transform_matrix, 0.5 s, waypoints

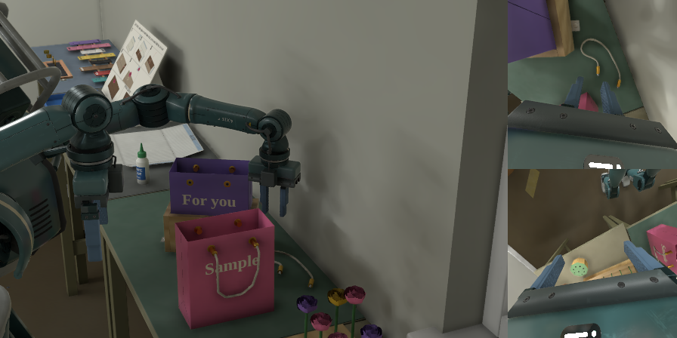R 273 -353 1259, 0 0 -100, 0 100 0, 110. L 611 198 1013, 0 1 -100, 90 -44 0, 33. Base. Camera 418 -1532 1884, 8 91 -40, 100 -9 0
right matrix: -1.000 0.000 0.000 0.273 0.000 1.000 0.000 -0.353 0.000 0.000 -1.000 1.259; gripper: 0.110
left matrix: 0.444 0.896 0.000 0.611 0.896 -0.444 0.007 0.198 0.007 -0.003 -1.000 1.013; gripper: 0.033
base: 0.000 0.000 0.000

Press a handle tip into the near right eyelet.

left matrix: 0.473 0.881 0.004 0.619 0.881 -0.473 0.008 0.171 0.009 -0.001 -1.000 0.905
